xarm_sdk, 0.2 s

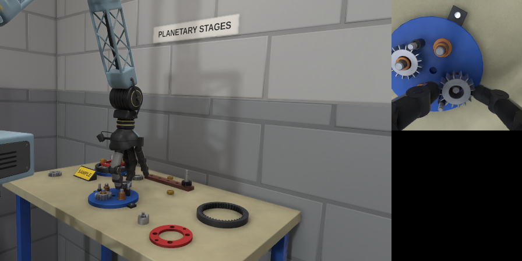R 600 -47 60, 0 1 -100, 100 5 0, 42, tips 0 -34 176, 30 95 176, 0 31 177, -30 108 170. Base. Camera -239 -569 348, 94 31 -11, 32 -95 5
arm.set_servo_cartesian([600.4, -46.7, 60.1, 179.9, -0.3, 93.0])
arm.set_gripper_position(236)
arm.move_thumb(0.0, -34.4, 175.6)
arm.move_index(30.3, 94.7, 176.0)
arm.move_middle(0.0, 31.2, 177.5)
arm.move_ring(-30.3, 108.3, 170.1)
base.move(0.0, 0.0, 0.0)

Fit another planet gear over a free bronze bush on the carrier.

arm.set_servo_cartesian([600.5, -46.7, 55.4, 179.9, -0.3, 93.0])
arm.set_gripper_position(154)
arm.move_thumb(0.0, -14.8, 169.7)
arm.move_middle(0.0, 2.4, 167.6)
arm.move_ring(-30.3, 108.9, 169.8)
